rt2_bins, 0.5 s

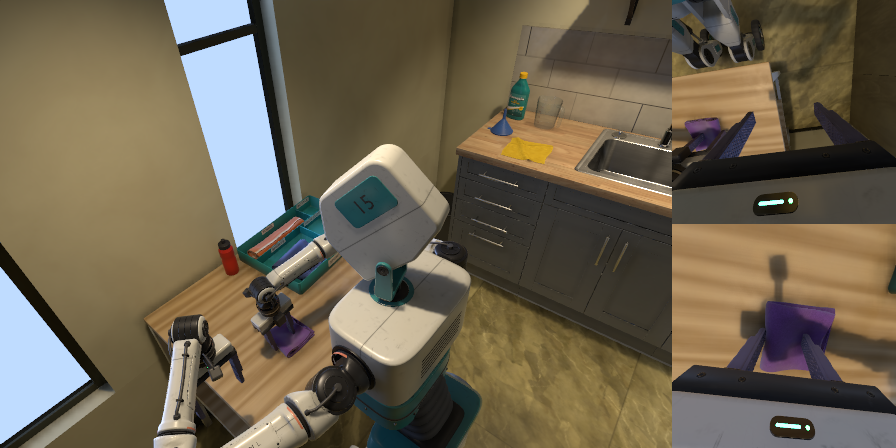R 443 76 21, 0 -11 -99, -3 -99 11, 67. L 330 359 191, -1 0 -100, 0 100 0, 110. Base. Camera -289 524 1132, 55 -56 -62, -75 -66 -7

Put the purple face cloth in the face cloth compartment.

0 127 122 127 121 128 128 144 128 128 128 128 128 128 36 128 128 128
